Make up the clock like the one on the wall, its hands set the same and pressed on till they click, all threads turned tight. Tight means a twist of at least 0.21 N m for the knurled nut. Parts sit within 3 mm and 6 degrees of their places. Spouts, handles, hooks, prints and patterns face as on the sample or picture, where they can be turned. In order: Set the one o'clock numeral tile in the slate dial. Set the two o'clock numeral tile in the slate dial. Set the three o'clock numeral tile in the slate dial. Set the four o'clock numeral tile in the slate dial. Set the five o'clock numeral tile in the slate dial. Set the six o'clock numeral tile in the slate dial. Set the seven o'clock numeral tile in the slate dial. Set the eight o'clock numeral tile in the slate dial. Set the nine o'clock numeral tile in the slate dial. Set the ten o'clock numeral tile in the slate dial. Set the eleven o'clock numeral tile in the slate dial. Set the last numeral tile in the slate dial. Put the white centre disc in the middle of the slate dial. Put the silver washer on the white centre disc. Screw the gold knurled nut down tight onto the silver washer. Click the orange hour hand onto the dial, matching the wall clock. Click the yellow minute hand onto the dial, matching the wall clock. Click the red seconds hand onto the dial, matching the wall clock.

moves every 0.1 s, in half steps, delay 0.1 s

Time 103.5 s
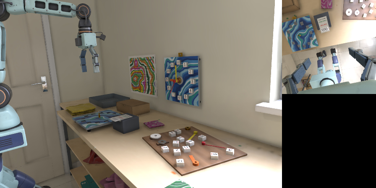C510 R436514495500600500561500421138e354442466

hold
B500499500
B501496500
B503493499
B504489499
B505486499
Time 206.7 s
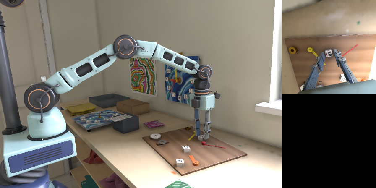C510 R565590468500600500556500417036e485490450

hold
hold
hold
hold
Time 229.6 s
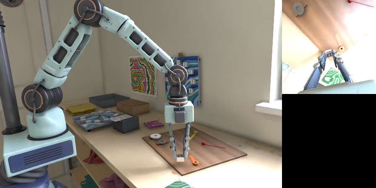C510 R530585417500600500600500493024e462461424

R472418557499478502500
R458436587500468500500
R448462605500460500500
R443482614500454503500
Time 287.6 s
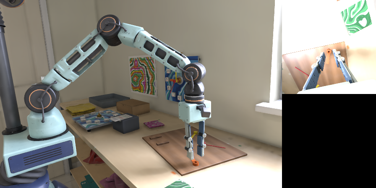C510 R544586416500600500409500458033e474474448

R502526501
R500524500
R500520500
R500514500
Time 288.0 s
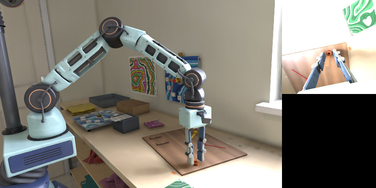C510 R544591416500600500409500458033e476476448

R500508500
R500504500500500500467
hold
hold
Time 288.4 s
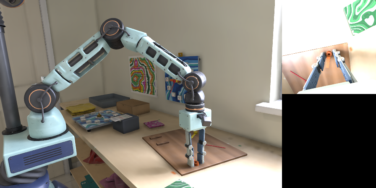C510 R544593416500600500410500457028e477477448

hold
hold
hold
R500496500
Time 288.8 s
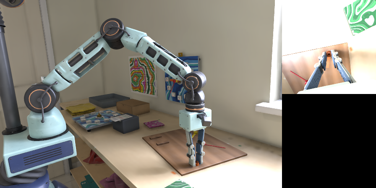C510 R544593416500600500410500457019e477477448

R500478500
R499454502
R492428509500498500500
R481414523
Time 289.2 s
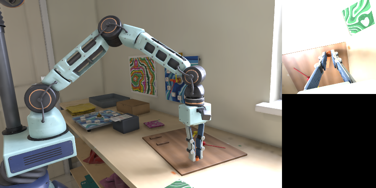C510 R544586416500600500410500457019e475475448

R460420550500494500500
R440436577500492500500
R426460594499490502500
R421482600500488503500
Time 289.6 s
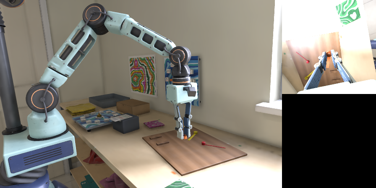C510 R534570429502600500412501453019e461462452

R421496603500488503500
R418500604500488503500
R417500605502486501500
R418500604502488501500
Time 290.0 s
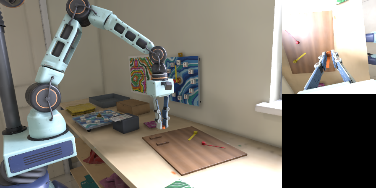C510 R516569451501600500417501445019e444453457

R419500602500488503500
R418500604500488503500
R418500604502488501500
R418500604502488501500
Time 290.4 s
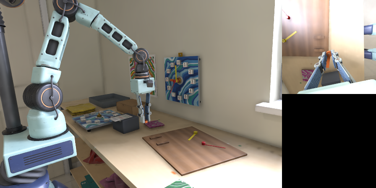C510 R497569474500600500422500437019e430448458

R419500602502488501500
R418500604502488501500e463496514
R418500604502488501500
R419500602500488500500
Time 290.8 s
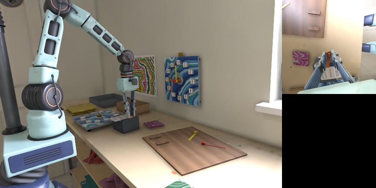C510 R479569496501600500428500430019e421446459

R419500602502488501500
R418500604502486501500
R421500603502488501500
R419500602502488501500
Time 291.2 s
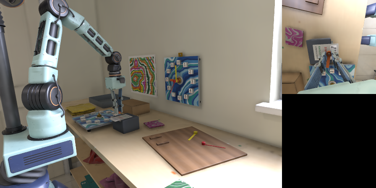C510 R463569516501600500434500425019e415447465

R419500602502488501500
R418500604502488501500
R418502604502488501500
R422502599503488500500
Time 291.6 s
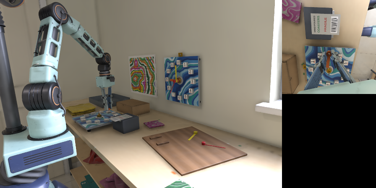C510 R443569541500600499442500418019e410451474

R428504591503490500500
R438508579
R451512563502498501500
R465514546
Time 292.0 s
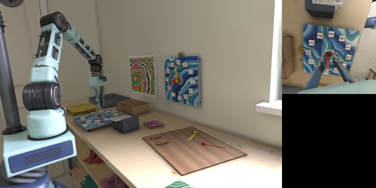C510 R428570559501600500447500415019e405457485

R480516528
R492518509
R500512500
hold
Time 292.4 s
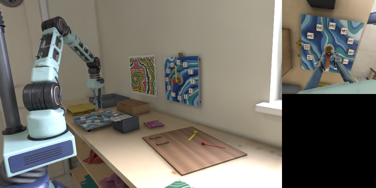C510 R424574564500600500447500415019e403461490

hold
hold
R500504500
R498510499
R498518499
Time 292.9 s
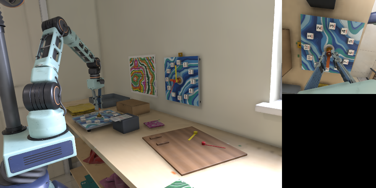C510 R424574564500600500447501415019e403461491

R500522500
R500522500
R500518500
R499510502
